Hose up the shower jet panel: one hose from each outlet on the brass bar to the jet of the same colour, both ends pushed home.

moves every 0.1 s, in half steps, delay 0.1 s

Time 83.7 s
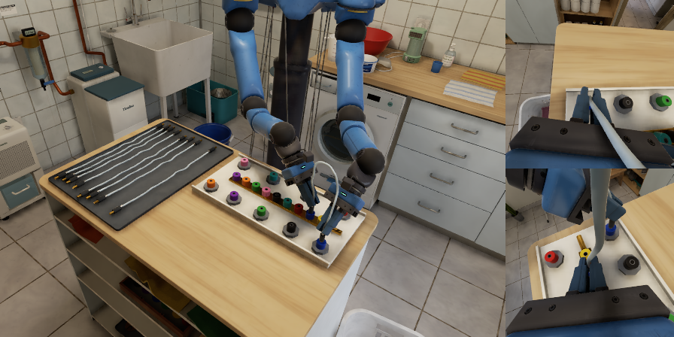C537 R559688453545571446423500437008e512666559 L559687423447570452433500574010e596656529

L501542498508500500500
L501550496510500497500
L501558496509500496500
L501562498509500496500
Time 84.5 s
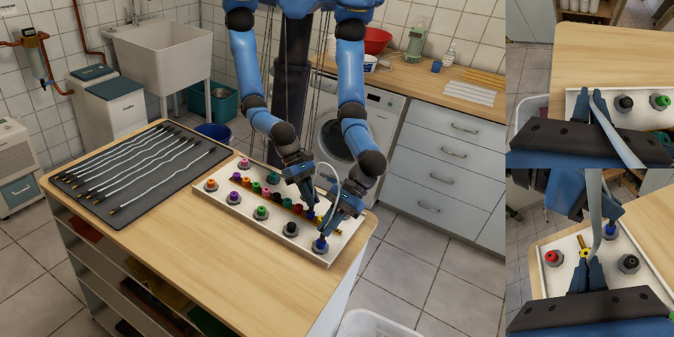C537 R559688453544571445422500437008e513666559 L560687422446570454434498575010e597653527

L499568498
L500554500507500494500
L500540500505500495500
L500532500503500495500
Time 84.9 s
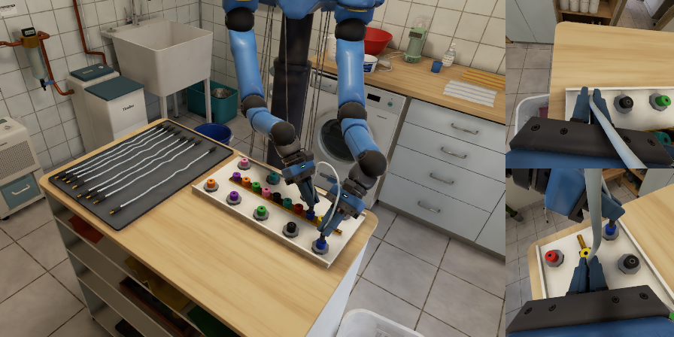C537 R559688453544571445422500437008e513666559 L560687423446570453434498575010e597654528

L500526500
hold
hold
L500532500
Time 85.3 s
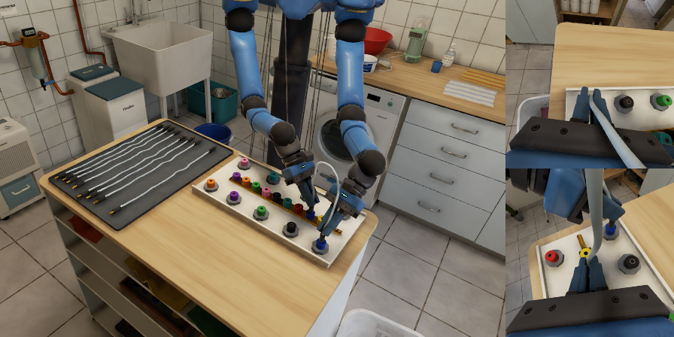C537 R559688453545571446422500437008e512666559 L560687423446570453433499575010e596655529

L499542498508500498500
L497556497512500497500
L497570497513500495500
L501576498
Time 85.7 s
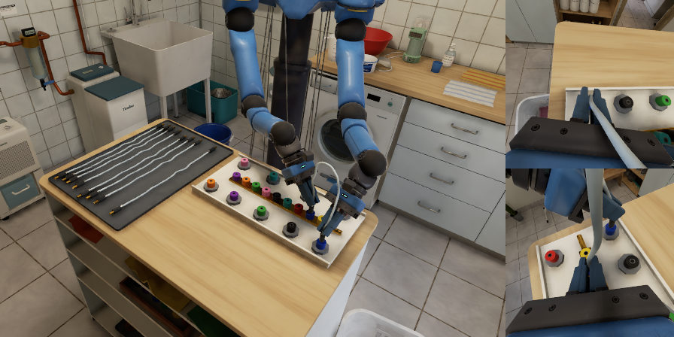C537 R559688453544571445422500437008e513666559 L560687423446570454433498575010e597654528

L502580500511500495500
L500584500513500495500
L496586501
L498586501
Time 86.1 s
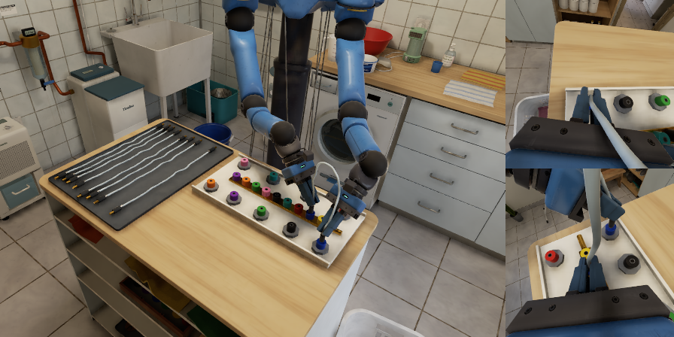C537 R559688453544571445422499437008e513666559 L560687422445570454434497575010e597652527

L498582501
L500562500507500494500
L498540501502500493500
L498530501502500493500
L498524501503500495500
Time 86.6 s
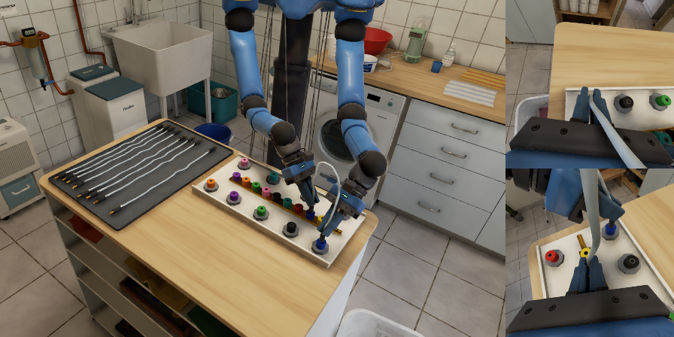C537 R559688453544571445422500437008e512666559 L560687423446570453434498575010e597655528

hold
hold
L498512499503500497500
L498504499501500498500
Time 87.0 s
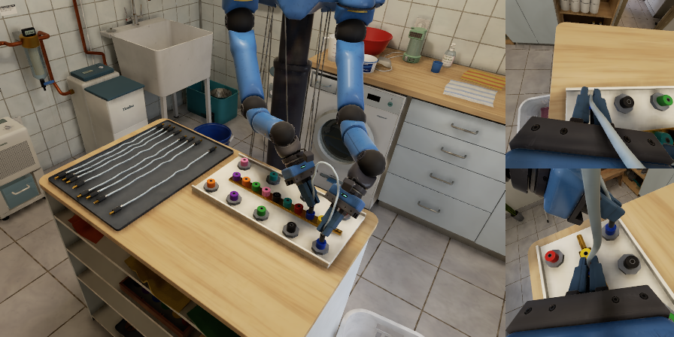C537 R559688453544571446422500437008e512666559 L560687423446570453433500575010e596656529

L495500497
L496500499
hold
L499502498500500500500
